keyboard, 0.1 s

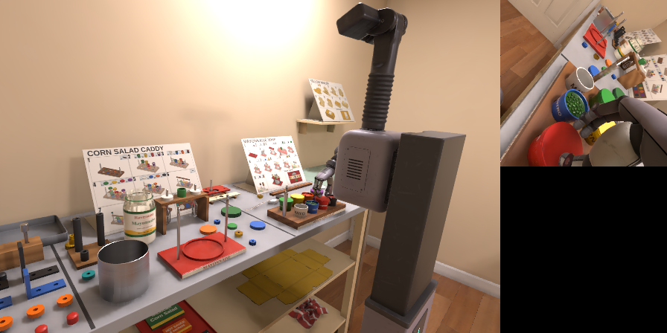R 335 373 1153, -1 100 0, -88 -1 -48, 29, tips 12 19 104, 20 61 106, 6 60 105, -8 34 56. Base. Camera 1317, 1 23 97, 100 -6 0

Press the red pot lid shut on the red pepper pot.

> f6
